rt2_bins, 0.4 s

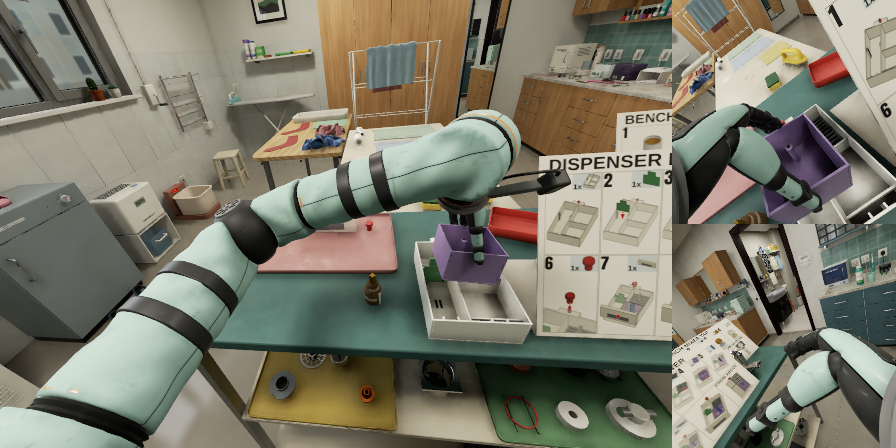R 297 -469 292, 84 39 -38, 42 -91 -1, 81, tips 13 -10 103, 18 89 104, 3 90 105. L 589 4 162, 1 -24 -97, -95 -30 7, 81, tips 12 11 103, 17 -84 105, 3 -84 105. Base. Head 25 21. Camera 208 38 436, 73 40 -55, 42 -90 -11

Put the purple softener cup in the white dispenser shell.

0 128 128 128 128 128 128 0 128 128 128 128 128 128 128 128 128 127 91 106 130 130 128 42 128 128 128 128 128 128 128 128 128 128 128 128 128 128
